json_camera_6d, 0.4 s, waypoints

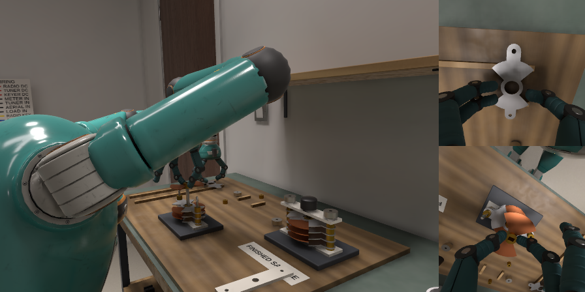R -91 94 831, 1 98 20, -89 -8 45, 49, tips 0 -17 145, 12 84 142, -12 14 147. L -31 136 1219, 4 99 14, 87 -10 48, 40, tips 0 29 130, 12 -28 131, -12 -28 131. Base. Camera 346, -4 -99 -15
{"right": {"position": [-0.091, 0.094, 0.831], "rotation": [-0.455, 0.183, -0.872, -0.891, -0.079, 0.448], "gripper": 0.049, "thumb": [0.000, -0.017, 0.145], "index": [0.012, 0.084, 0.142], "middle": [-0.012, 0.014, 0.147]}, "left": {"position": [-0.031, 0.136, 1.219], "rotation": [-0.486, -0.106, 0.867, 0.873, -0.102, 0.477], "gripper": 0.040, "thumb": [0.000, 0.029, 0.130], "index": [0.012, -0.028, 0.131], "middle": [-0.012, -0.028, 0.131]}, "base": [0.000, 0.000, 0.000]}

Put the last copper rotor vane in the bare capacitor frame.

{"right": {"position": [-0.089, 0.130, 0.836], "rotation": [-0.455, 0.183, -0.872, -0.891, -0.079, 0.448], "gripper": 0.035, "thumb": [0.000, -0.012, 0.143], "index": [0.012, 0.084, 0.142], "middle": [-0.012, 0.008, 0.145]}, "left": {"position": [-0.031, 0.150, 1.221], "rotation": [-0.486, -0.106, 0.867, 0.873, -0.104, 0.477], "gripper": 0.040, "thumb": [0.000, 0.029, 0.130], "index": [0.012, -0.029, 0.131], "middle": [-0.012, -0.028, 0.131]}, "base": [0.000, 0.000, 0.000]}
